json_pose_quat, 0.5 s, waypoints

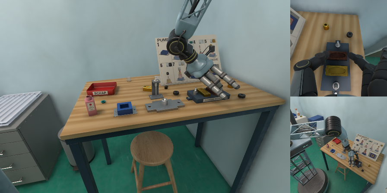R 573 581 75, 69 5 -72, 8 -100 1, 58, tips 0 -42 176, 30 125 157, 0 40 178, -30 125 157. Base. Camera 183 -10 338, 9 89 -45, 99 -12 -4
{"arm": {"position": [0.573, 0.581, 0.075], "rotation": [0.011, -0.926, -0.038, -0.375], "gripper": 0.058, "thumb": [0.000, -0.042, 0.176], "index": [0.030, 0.125, 0.157], "middle": [0.000, 0.040, 0.178], "ring": [-0.030, 0.125, 0.157]}, "base": [0.000, 0.000, 0.000]}

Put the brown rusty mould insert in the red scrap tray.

{"arm": {"position": [0.574, 0.582, 0.056], "rotation": [0.015, -0.927, -0.036, -0.374], "index": [0.030, 0.124, 0.157]}}
